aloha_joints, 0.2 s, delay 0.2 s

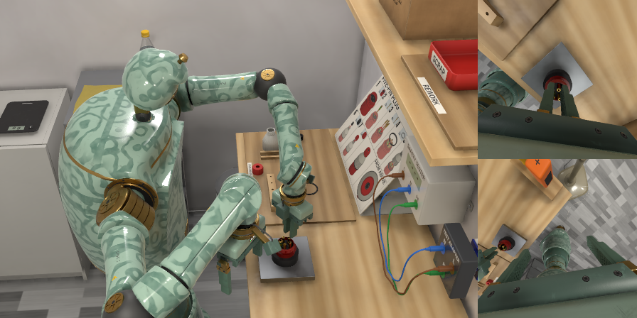R joints 135 77 -97 128 -117 137 -147, 334 -334 312, 0 0 -100, -50 -87 0, 110. L joints 110 5 -112 91 125 -81 148, 447 -24 108, -1 0 -100, 68 -73 0, 14. Torso joints 306. Base. Camera 386 -1090 1216, -6 78 -63, 100 6 -2
[1.912, 0.086, -1.959, 1.591, 2.188, -1.419, 2.582, 0.13, 2.359, 1.342, -1.685, 2.230, -2.037, 2.395, -2.573, 1.00, 0.306, 0.000, 0.000, 0.000]

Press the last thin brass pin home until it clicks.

[1.886, 0.089, -1.979, 1.611, 2.143, -1.388, 2.594, 0.13, 2.357, 1.341, -1.686, 2.227, -2.038, 2.394, -2.575, 1.00, 0.306, 0.000, 0.000, 0.000]
